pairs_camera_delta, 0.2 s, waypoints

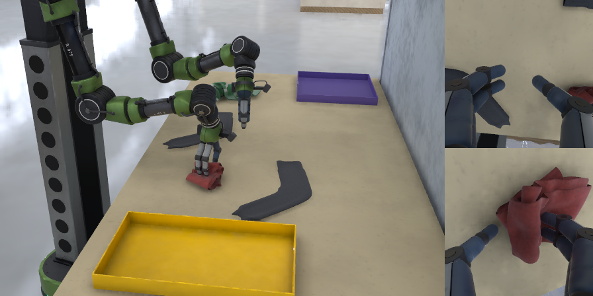R -42 62 1609, -7 96 26, -40 21 -89, 58, tips 0 -38 145, 12 38 146, -12 37 146. L 72 -91 1715, 0 91 42, -5 42 -90, 37, tips 0 27 145, 12 -27 147, -12 -26 146. Base. Camera 1571, 0 -90 -43

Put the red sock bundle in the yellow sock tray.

R: position x=-3 y=+5 z=-4 rotation rx=-1.7 ry=-0.4 rz=+0.9 grip=-13 thumb thumb_x=+0 thumb_y=+7 thumb_z=+0 index index_x=+0 index_y=-7 index_z=+0 middle middle_x=+0 middle_y=-7 middle_z=+0 | L: position x=+1 y=+1 z=+0 rotation rx=+0.1 ry=+0.0 rz=+0.0 grip=-1 thumb thumb_x=+0 thumb_y=+0 thumb_z=+0 index index_x=+0 index_y=-1 index_z=+0 | base forward=+0 left=+1 turn_left=+0.0
